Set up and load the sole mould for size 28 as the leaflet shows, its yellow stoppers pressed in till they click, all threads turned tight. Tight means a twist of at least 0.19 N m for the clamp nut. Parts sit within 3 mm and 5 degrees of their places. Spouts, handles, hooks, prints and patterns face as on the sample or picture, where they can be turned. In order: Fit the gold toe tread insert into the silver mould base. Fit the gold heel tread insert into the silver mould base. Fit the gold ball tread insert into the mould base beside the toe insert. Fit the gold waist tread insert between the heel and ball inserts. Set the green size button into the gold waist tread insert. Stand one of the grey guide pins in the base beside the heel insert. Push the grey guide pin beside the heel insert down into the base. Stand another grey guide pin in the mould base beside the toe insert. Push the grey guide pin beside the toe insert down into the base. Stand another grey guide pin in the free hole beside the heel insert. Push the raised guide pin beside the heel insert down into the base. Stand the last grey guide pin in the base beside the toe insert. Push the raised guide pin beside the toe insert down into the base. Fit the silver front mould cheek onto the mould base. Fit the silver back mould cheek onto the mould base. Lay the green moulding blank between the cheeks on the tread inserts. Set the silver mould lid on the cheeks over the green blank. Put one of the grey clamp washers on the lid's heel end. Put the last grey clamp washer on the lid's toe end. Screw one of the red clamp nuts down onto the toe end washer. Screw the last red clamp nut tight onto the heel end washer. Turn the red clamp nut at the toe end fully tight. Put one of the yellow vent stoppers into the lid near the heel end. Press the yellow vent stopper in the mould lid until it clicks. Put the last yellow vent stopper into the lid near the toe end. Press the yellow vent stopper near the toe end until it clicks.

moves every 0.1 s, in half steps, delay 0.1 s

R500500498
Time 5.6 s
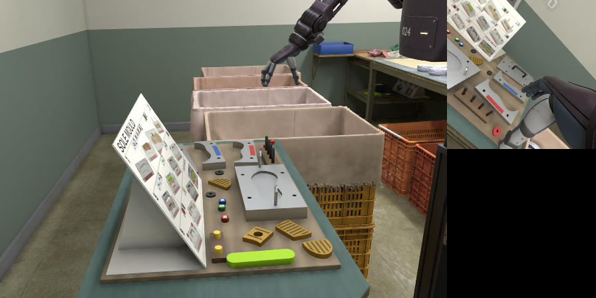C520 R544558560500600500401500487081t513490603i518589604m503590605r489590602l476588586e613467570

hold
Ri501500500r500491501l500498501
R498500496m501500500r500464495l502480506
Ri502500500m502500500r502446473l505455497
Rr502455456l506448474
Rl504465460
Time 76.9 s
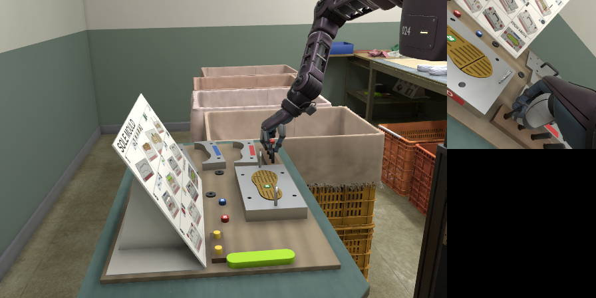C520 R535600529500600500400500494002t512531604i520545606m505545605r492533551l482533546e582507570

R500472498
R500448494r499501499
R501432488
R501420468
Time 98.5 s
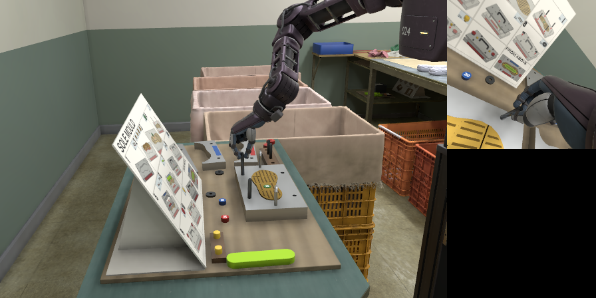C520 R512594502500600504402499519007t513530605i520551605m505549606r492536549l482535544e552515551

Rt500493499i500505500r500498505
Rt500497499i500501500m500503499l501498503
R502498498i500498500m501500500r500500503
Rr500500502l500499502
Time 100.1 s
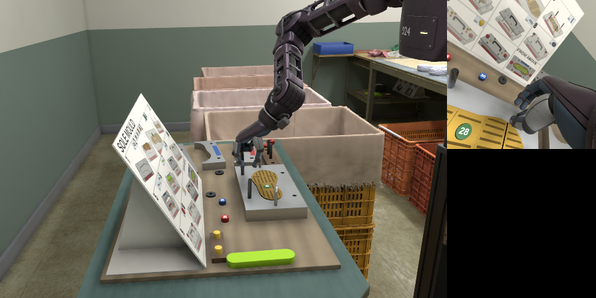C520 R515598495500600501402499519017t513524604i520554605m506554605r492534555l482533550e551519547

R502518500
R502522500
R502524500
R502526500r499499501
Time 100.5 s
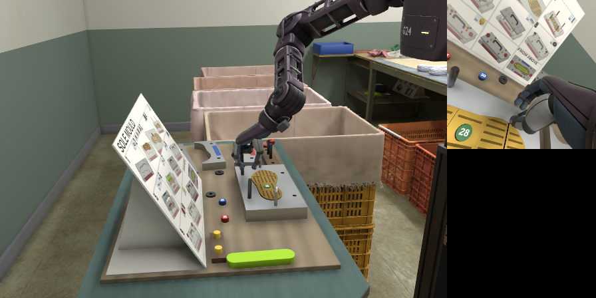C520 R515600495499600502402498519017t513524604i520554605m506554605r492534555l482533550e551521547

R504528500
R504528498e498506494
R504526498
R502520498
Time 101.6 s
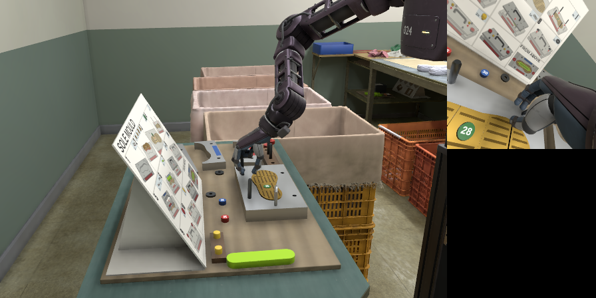C520 R515602495499600502402498519020t512523604i520556605m506556605r492534555l482533550e551521546

R505438490500490500500
R513426489498482498500
R530440521498478498500r499500500e528450552
R543460560498478498500e556446573
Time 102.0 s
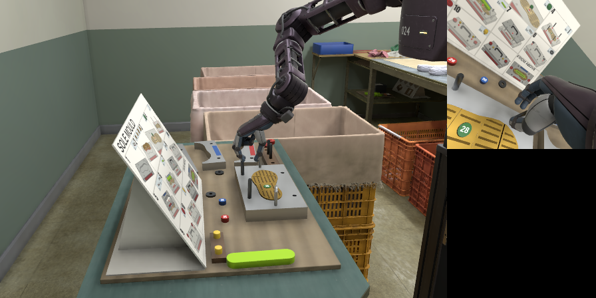C520 R517590495499600501401499510021t512522604i520556605m506556605r492534555l482533550e553515551

R547470592e579442583
R542468604
R537470605500498500500
R536482603
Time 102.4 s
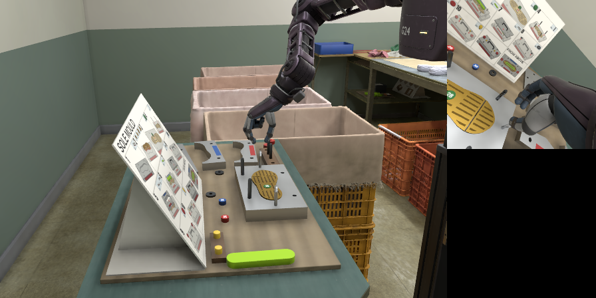C520 R525585514499600501400499504021t512523604i520556605m506556605r491534555l482533550e569504566

R536502603500492500500
R536524599500488498500
R533542585500486498500
R525548562500490498500
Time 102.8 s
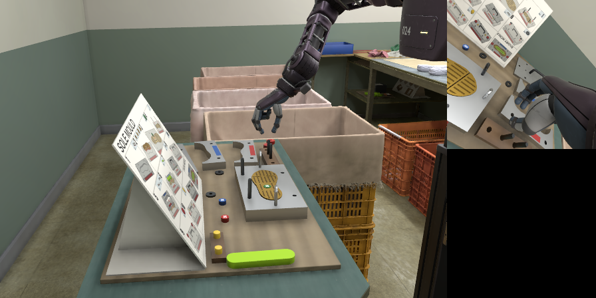C520 R532588533500600501400500497021t512522604i520556605m506556605r491534555l482533550e585497572

R515544535500494500500
R509534517500496500500
R504518502
R500508500
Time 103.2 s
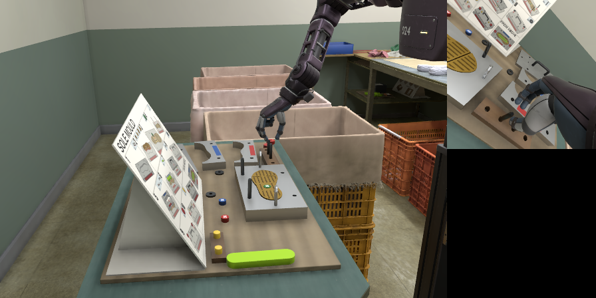C520 R535595538500600500400500494021t512522604i520556605m506556605r491534555l482533550e585498572

hold
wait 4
R498498498
R496498498
hold
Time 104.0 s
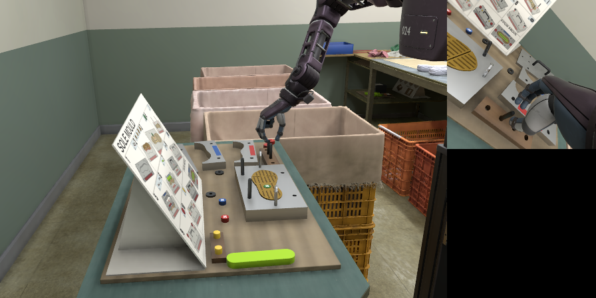C520 R534595538500600500400500494021t512522604i520556605m506556605r491534555l482533550e584498572

hold
hold
R500514498
R500526498
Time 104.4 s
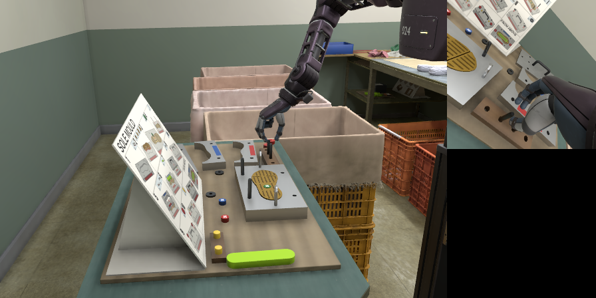C520 R534595538500600500400500494021t512522604i520556605m506556605r491534555l482533550e584499572

R502532498
R500524498
R500514498
hold
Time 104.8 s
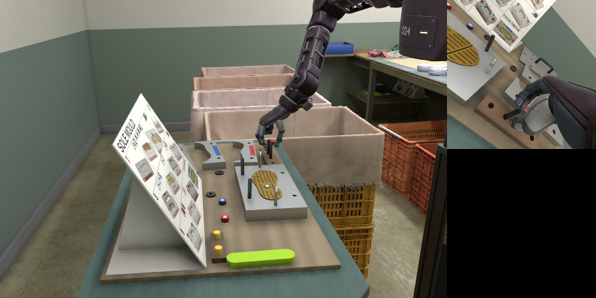C520 R534600538500600500400500494021t512522604i520556605m506556605r491534555l482533550e581502571

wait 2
Rt500504500i500496500m499496500
hold
Ri500496500m500496500
Rt500503500i500496500m500496500
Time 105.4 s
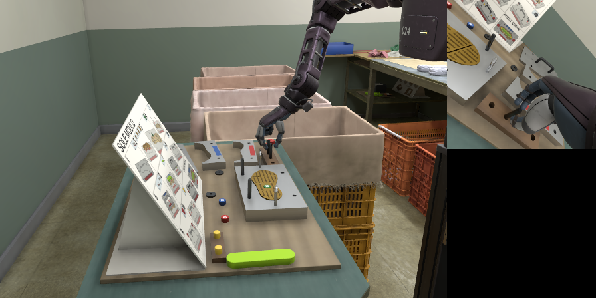C520 R534600538500600500400500494015t513526604i520553605m505553605r491534555l482533550e581502571

Rt500503500i500496500m500496500
Ri500496500m500496500
Rt500503500i500495500m500496500
Rt500503500i500495500m500496500
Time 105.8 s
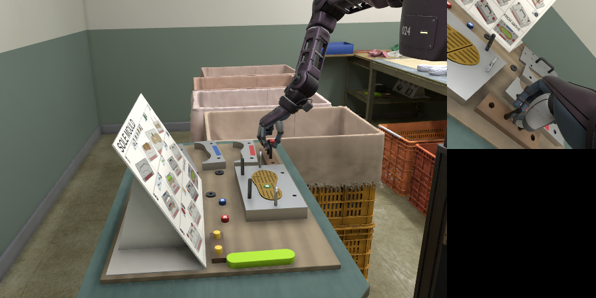C520 R534600538500600500400500494007t513528604i520549605m505548605r491534555l482533550e581502571

Rt500503500i500495500m500496500
Rt500499500i500495500m500495500
Rt500502499i499499499m500499499
Rt501508497i499498498m500498498r500500498l500500498
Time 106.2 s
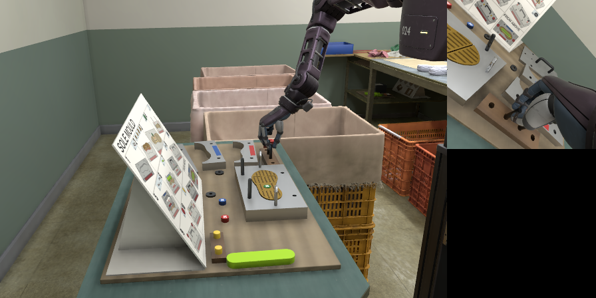C520 R534600538500600500400500494003t513528605i521544606m505545606r491534555l482533550e581502571

Rt501510497
Ri499498499r500500498l501500498
Rt500506499i499496499m500497499r500500498l501500498
Rr500500498
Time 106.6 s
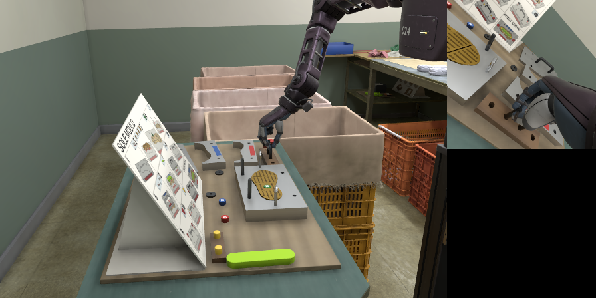C520 R534600538500600500400500494002t513531604i520546605m505546605r491534553l482533548e581502571

Rr500500498l500500498
R500498498r500500498l500500498
R500488498
R500472498t501507498r500500498l500501498
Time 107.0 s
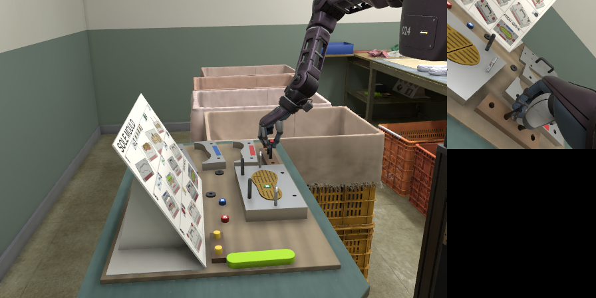C520 R534600538500600500400500494002t513531604i520545605m506546605r492534551l482533546e581502571

R500450494
R501434484500496500500
R502436456500484500500
R504452426500472502500m499496498r500501499l500501499
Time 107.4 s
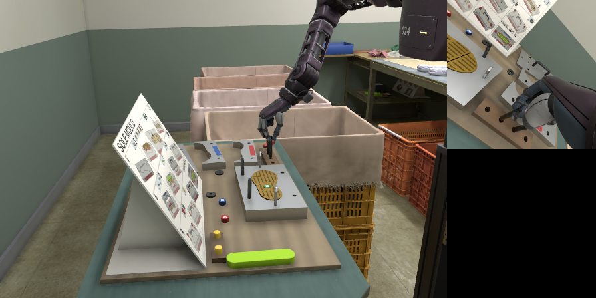C520 R534591536500600500400500492002t513531604i520545605m506546605r492534549l482534544e587496573

R506474402500466502500
R507486392500468502500
R509492388500472502500e445528481
R511492389500476502500e438532475
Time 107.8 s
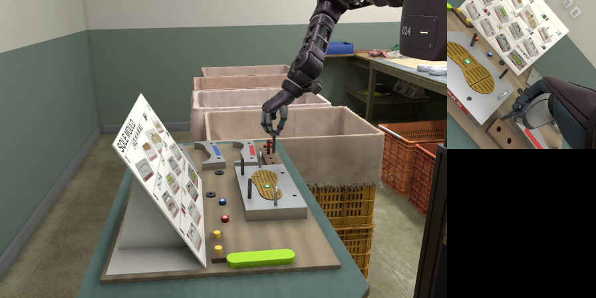C520 R535586518498600500404499472002t513531604i520545605m505545605r492535548l482535544e580500571

R511492389500478502500e430534468
R513494389498478500500e429536462
R513496391498480500500
R515498391500480500500
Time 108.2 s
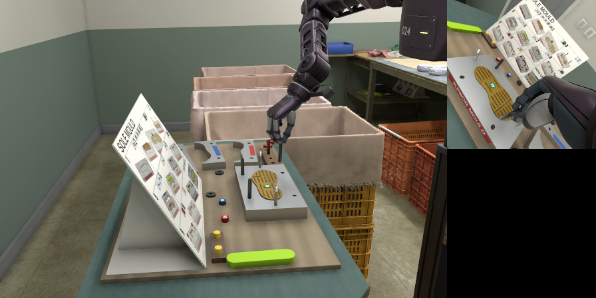C520 R537584498498600500409498458002t513531604i520545605m505545605r492535548l482535544e566507564

R515504389500482502500
R515508393500484502500e428550426
R514518407498488502500
R510528425500490500500
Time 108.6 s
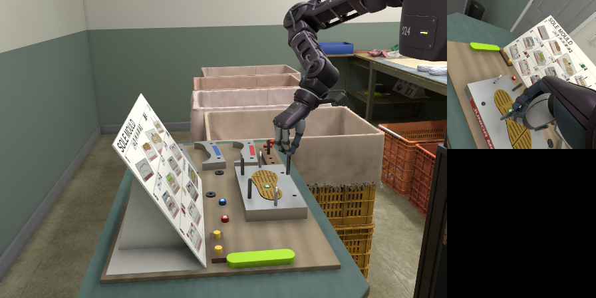C520 R540585477497600499415497448002t513531604i520545605m505545605r492535548l482535544e553517550

R508532454500494500500
R504528478
R502516494
hold
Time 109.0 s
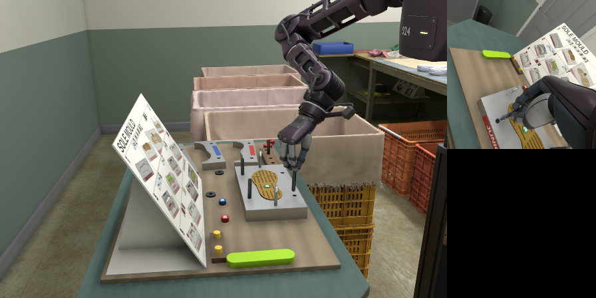C520 R540591469497600499417497445002t513531604i520545605m505545605r492535548l482535544e550522545

hold
hold
R502504498502498496500
R502506500504498494500
R502506498
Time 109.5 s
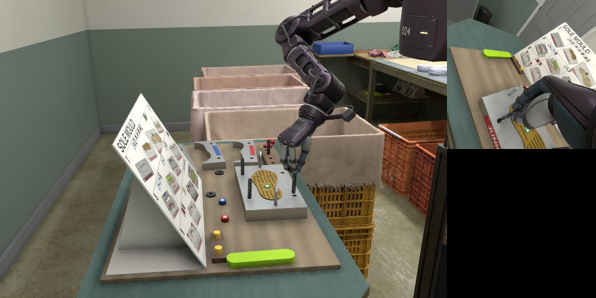C520 R541592469498600500417498444002t513531604i520545605m505545605r492535548l482535544e550522544

R502502498
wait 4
R502500498
hold
hold
R502502498t500507498m500497499r500501500
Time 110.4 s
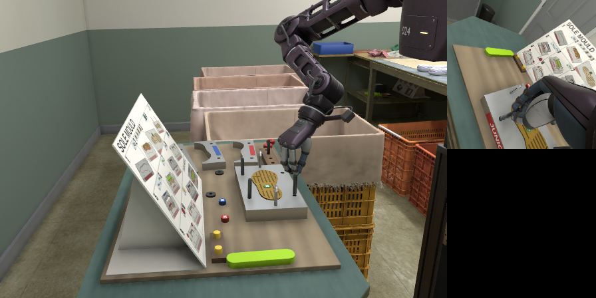C520 R541592469499600501417500444002t513531604i520545605m505545605r492535548l482535544e550522544

R502504498
R502506498
R500508498
R500510498
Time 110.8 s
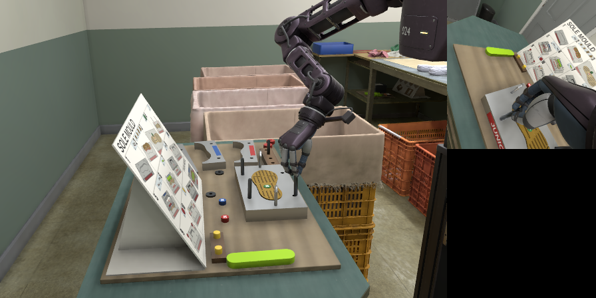C520 R541593469499600501417500444001t512531604i520545605m505546605r492536548l482535544e550523544

R500510500
R502510500
hold
hold
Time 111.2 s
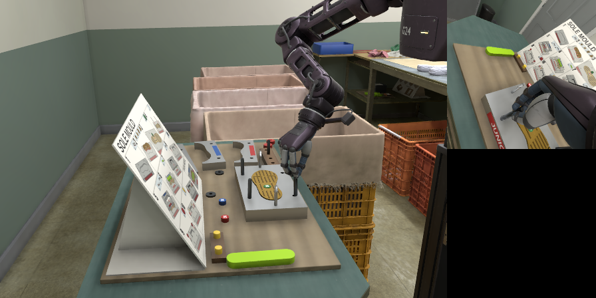C520 R541594469499600501417499444001t512531604i520544605m505545605r492536548l482535544e550523544

hold
R502496500
R502488500500500500500
R502488498
hold
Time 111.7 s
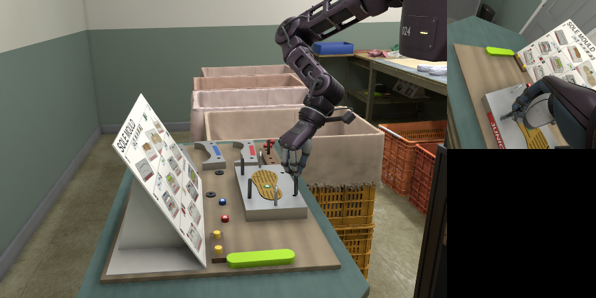C520 R541593469499600500417499444001t512531604i520544605m505546605r492536548l482535544e550523544

hold
hold
R500500498500500504500
R500500498499500508500e500502498
R500500498499500508500
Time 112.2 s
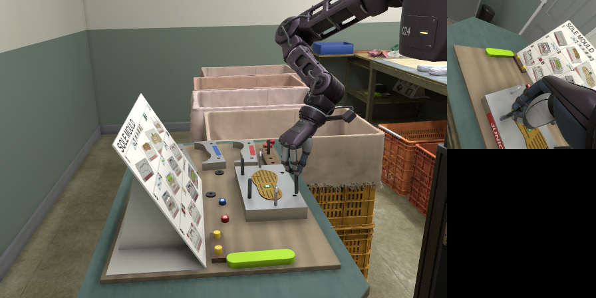C520 R541592469498600500417498444001t512531604i520544605m505546605r492536548l482535544e550523544

R500500498500500506500
hold
hold
hold
